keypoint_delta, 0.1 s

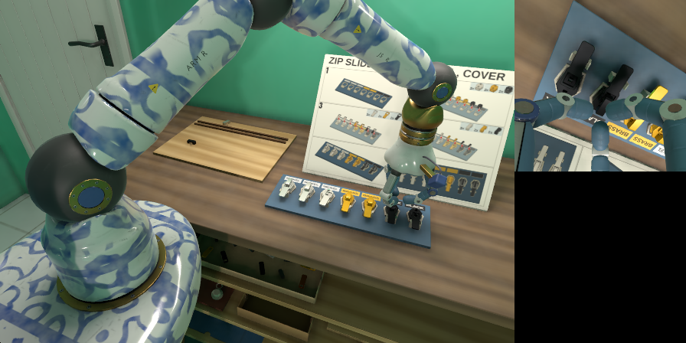R 289 452 540, 0 100 0, -92 0 39, 15, tips 0 -17 134, 13 7 133, -13 8 133. Base. Camera 496, -1 57 82, 100 2 0

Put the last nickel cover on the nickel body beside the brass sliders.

R500498500507501497493501503t500497500i504502500m496502500 B500500500
